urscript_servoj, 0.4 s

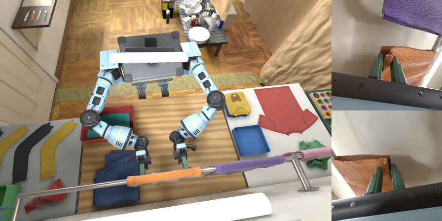R joints 120 28 -105 90 -37 -76 27, 728 -130 1034, 89 0 46, 46 0 -89, 20. L joints 129 16 -119 86 -26 -83 34, 728 78 1035, 89 0 45, -45 0 89, 18. Torso joints 320. Base. Camera 777 -49 1835, -42 9 -90, 17 98 2
servoj([2.0925, 0.4805, -1.8390, 1.5784, -0.6523, -1.3219, 0.4786]) # right
rq_move(209) # right
servoj([2.2530, 0.2847, -2.0754, 1.5077, -0.4513, -1.4540, 0.5951]) # left
rq_move(214) # left
set_torso([0.320])
set_base([0.000, 0.000, 0.0000])

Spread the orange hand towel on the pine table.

servoj([2.0821, 0.4719, -1.8396, 1.5539, -0.6623, -1.3145, 0.4912]) # right
rq_move(255) # right
servoj([2.2401, 0.2757, -2.0761, 1.4805, -0.4590, -1.4449, 0.6055]) # left
rq_move(239) # left
